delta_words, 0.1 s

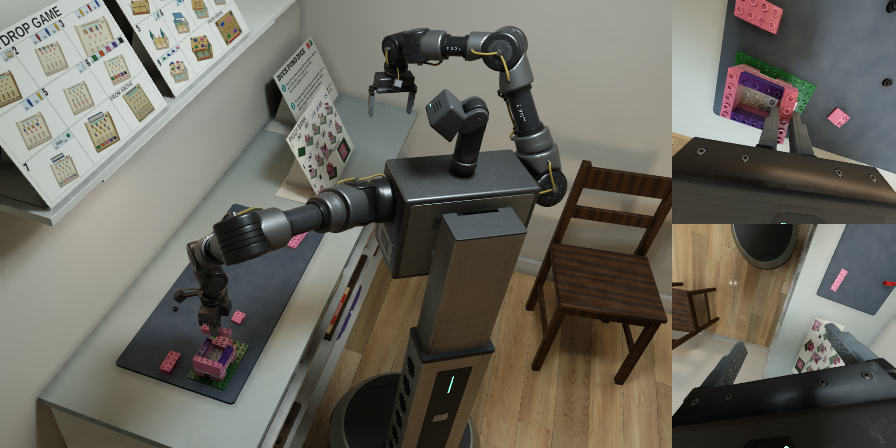R 225 968 1648, 0 100 0, -97 0 -22, 110. L -243 1351 1096, 0 100 0, 16 0 99, 15. Base. Camera 2266, 4 66 75, 100 -6 0

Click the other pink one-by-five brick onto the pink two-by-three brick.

R right 0 L right 9 up 1 near 3 tipaway 1 cw 6 close 15 B500500500
